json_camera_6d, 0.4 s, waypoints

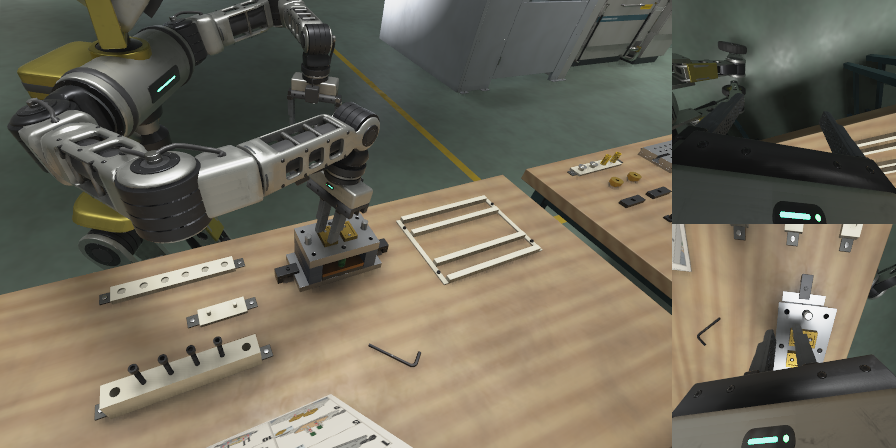R -17 13 662, -22 78 58, -67 -55 49, 25. L -59 -269 936, -8 71 70, 99 16 -6, 106. Base. Camera 627, 8 -71 -70
{"right": {"position": [-0.017, 0.013, 0.662], "rotation": [-0.705, 0.286, -0.649, -0.674, -0.553, 0.489], "gripper": 0.025}, "left": {"position": [-0.059, -0.269, 0.936], "rotation": [0.154, -0.687, 0.710, 0.985, 0.162, -0.058], "gripper": 0.106}, "base": [0.000, 0.000, 0.000]}

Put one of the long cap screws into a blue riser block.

{"right": {"position": [-0.083, 0.067, 0.598], "rotation": [-0.302, 0.559, -0.772, -0.946, -0.276, 0.170], "gripper": 0.025}, "left": {"position": [-0.060, -0.269, 0.936], "rotation": [0.154, -0.688, 0.709, 0.985, 0.161, -0.058], "gripper": 0.106}, "base": [0.000, 0.000, 0.000]}
